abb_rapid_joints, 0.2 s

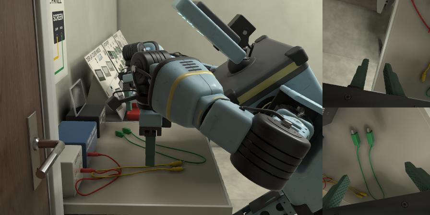R joints 128 52 -74 110 -67 91 -88, 474 -189 904, -10 35 -93, -54 -81 -25, 110. L joints 153 67 -91 119 111 -105 55, 422 321 944, 0 0 -100, -1 -100 0, 31. Torso joints 256. Base. Camera 414 1058 1289, -2 -96 -29, -100 1 2
T_ROB_R: MoveAbsJ [128.1,52.2,-73.9,109.6,-67.2,91.2,-87.5], vmax, fine, tool0;
T_ROB_R: g_MoveTo 110.0;
T_ROB_L: MoveAbsJ [152.9,66.9,-91.2,119.4,111.0,-104.9,54.8], vmax, fine, tool0;
T_ROB_L: g_MoveTo 30.5;
Set_torso [256.5];
Set_base [0.0,0.0,0.0];

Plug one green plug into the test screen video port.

T_ROB_R: MoveAbsJ [133.5,48.6,-80.1,109.0,-70.4,93.2,-83.9], vmax, fine, tool0;
T_ROB_L: MoveAbsJ [152.7,66.9,-91.3,119.5,110.9,-104.8,54.8], vmax, fine, tool0;
Set_torso [257.5];
Set_base [0.1,0.0,0.0];
